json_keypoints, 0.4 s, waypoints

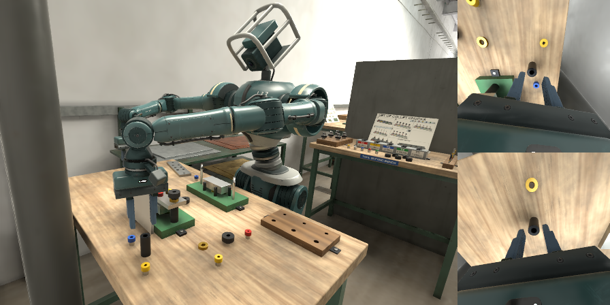R 437 -390 65, 1 -1 -100, -100 0 -1, 36. L 628 145 95, -1 0 -100, 97 -26 -1, 36. Base. Camera 854 651 402, -68 -69 -25, -72 69 5
{"right": {"points": [436.6, -389.0, 185.3, 465.3, -389.8, 65.5, 409.6, -390.0, 65.1]}, "left": {"points": [629.1, 144.9, 214.9, 655.1, 138.1, 94.7, 601.4, 152.5, 95.1]}, "base": [0.0, 0.0, 0.000]}

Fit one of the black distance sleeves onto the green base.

{"right": {"points": [436.2, -389.2, 168.3, 464.9, -390.0, 48.5, 409.1, -390.2, 48.1]}, "left": {"points": [629.1, 144.8, 214.8, 655.2, 138.0, 94.6, 601.4, 152.4, 95.0]}, "base": [-0.2, -0.1, 0.000]}
